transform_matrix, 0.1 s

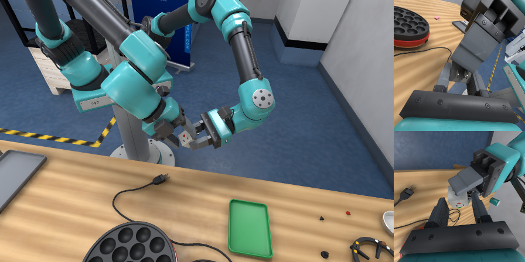R 700 12 181, 31 56 -77, 23 74 63, 48. L 700 37 158, -17 -95 -26, -97 10 24, 35. Camera 1034 -163 565, -60 39 -69, 50 86 5
right matrix: -0.921 0.233 0.312 0.700 0.376 0.738 0.560 0.012 -0.100 0.633 -0.767 0.181; gripper: 0.048
left matrix: 0.199 -0.966 -0.166 0.700 -0.295 0.103 -0.950 0.037 0.935 0.238 -0.265 0.158; gripper: 0.035

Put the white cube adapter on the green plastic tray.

right matrix: -0.918 0.256 0.302 0.695 0.388 0.737 0.554 0.000 -0.081 0.626 -0.776 0.191
left matrix: 0.199 -0.966 -0.166 0.700 -0.295 0.103 -0.950 0.037 0.935 0.238 -0.264 0.158; gripper: 0.026
